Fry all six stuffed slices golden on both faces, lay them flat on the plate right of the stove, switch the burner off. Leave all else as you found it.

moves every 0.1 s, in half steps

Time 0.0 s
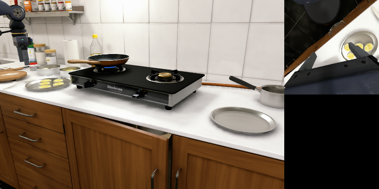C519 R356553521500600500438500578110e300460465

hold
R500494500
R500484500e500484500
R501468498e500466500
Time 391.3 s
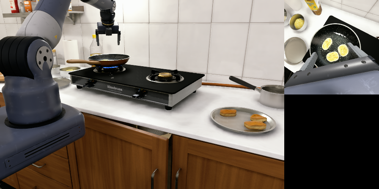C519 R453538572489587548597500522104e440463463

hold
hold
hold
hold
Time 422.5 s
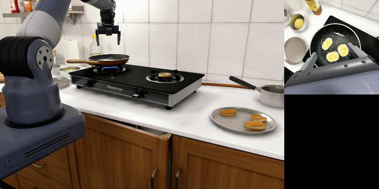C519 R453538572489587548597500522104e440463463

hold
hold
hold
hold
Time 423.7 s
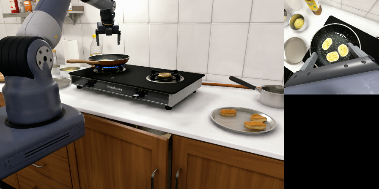C519 R453538572489587548597500522104e440463463

hold
hold
hold
hold
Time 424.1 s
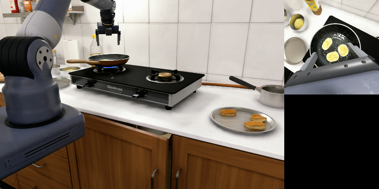C519 R453538572489587548597500522104e440463463

hold
hold
hold
hold
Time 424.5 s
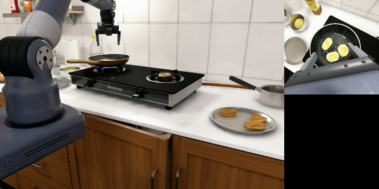C519 R453538572489587548597500522104e440463463

hold
hold
hold
hold
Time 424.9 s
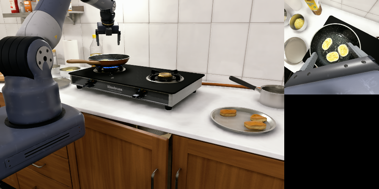C519 R453538572489587548597500522104e440463463

hold
hold
hold
hold
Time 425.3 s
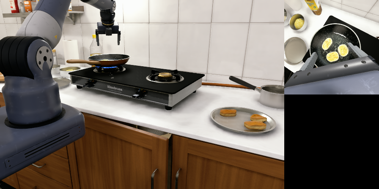C519 R453538572489587548597500522104e440463463

hold
hold
hold
hold
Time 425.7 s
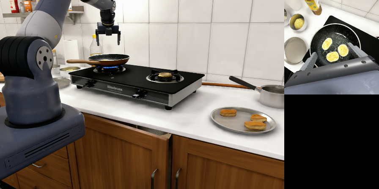C519 R453538572489587548597500522104e440463463

hold
hold
hold
hold
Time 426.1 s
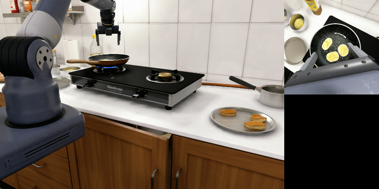C519 R453538572489587548597500522104e440463463

hold
hold
hold
hold
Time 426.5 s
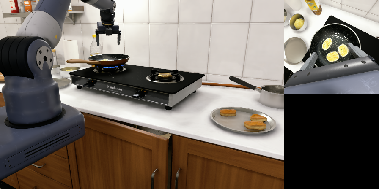C519 R453538572489587548597500522104e440463463

hold
hold
hold
hold
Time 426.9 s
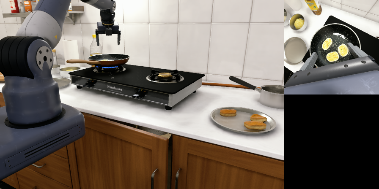C519 R453538572489587548597500522104e440463463

hold
hold
hold
hold
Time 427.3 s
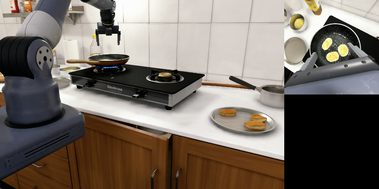C519 R453538572489587548597500522104e440463463

hold
hold
hold
hold
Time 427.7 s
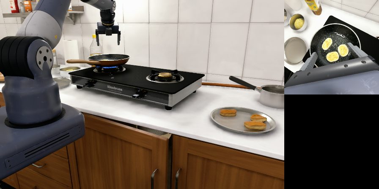C519 R453538572489587548597500522104e440463463

hold
hold
hold
hold
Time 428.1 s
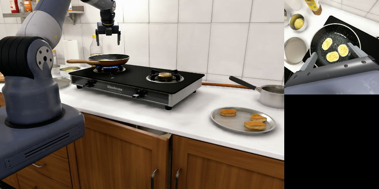C519 R453538572489587548597500522104e440463463

hold
hold
hold
hold
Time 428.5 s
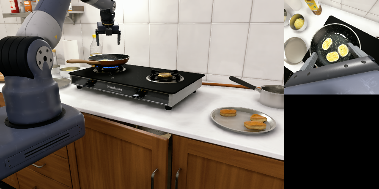C519 R453538572489587548597500522104e440463463

hold
hold
hold
hold
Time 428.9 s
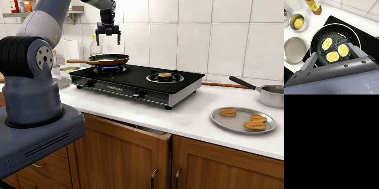C519 R453538572489587548597500522104e440463463

hold
hold
hold
hold
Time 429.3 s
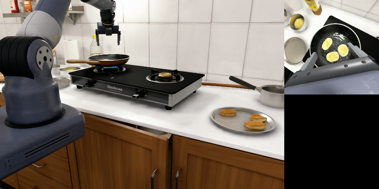C519 R453538572489587548597500522104e440463463

hold
hold
hold
hold
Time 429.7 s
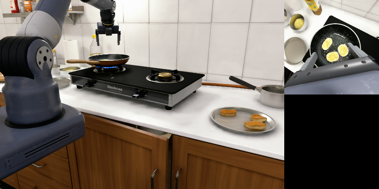C519 R453538572489587548597500522104e440463463

hold
hold
hold
hold
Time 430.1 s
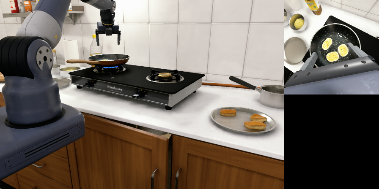C519 R453538572489587548597500522104e440463463

hold
hold
hold
hold
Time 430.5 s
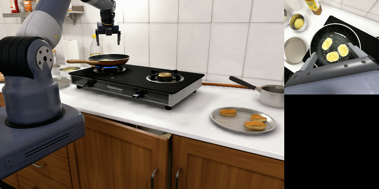C519 R453538572489587548597500522104e440463463

hold
hold
hold
hold
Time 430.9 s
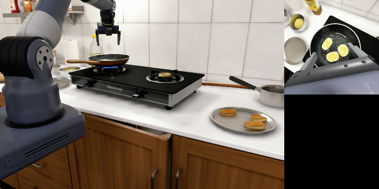C519 R453538572489587548597500522104e440463463

hold
hold
hold
hold
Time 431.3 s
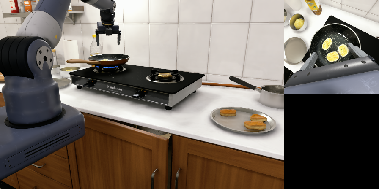C519 R453538572489587548597500522104e440463463

hold
hold
hold
hold
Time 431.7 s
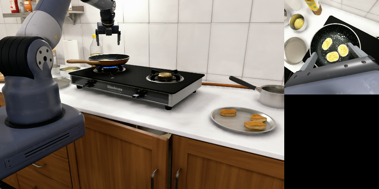C519 R453538572489587548597500522104e440463463

hold
hold
hold
hold
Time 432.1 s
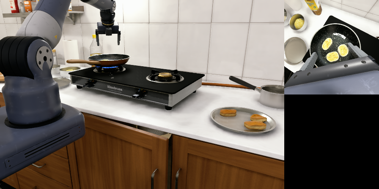C519 R453538572489587548597500522104e440463463

hold
hold
hold
hold
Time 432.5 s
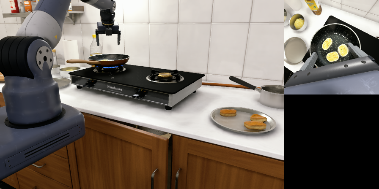C519 R453538572489587548597500522104e440463463

hold
hold
hold
hold
